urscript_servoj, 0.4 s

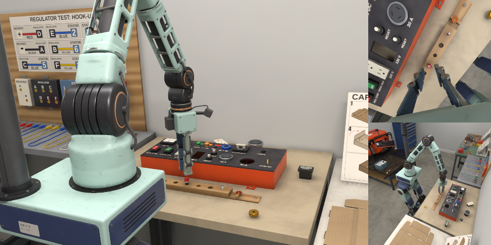R joints -14 33 -13 120 15 28 35, 443 19 81, 0 0 -100, -71 -71 0, 33. Torso joints 417. Base. Camera -578 -494 560, 86 43 -28, 43 -90 -6
servoj([-0.2363, 0.5794, -0.2233, 2.0998, 0.2618, 0.4850, 0.6039])
rq_move(194)
set_torso([0.417])
set_base([0.000, 0.000, 0.0000])

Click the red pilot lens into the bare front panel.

servoj([-0.2219, 0.6126, -0.2103, 2.0913, 0.2719, 0.4616, 0.5922])
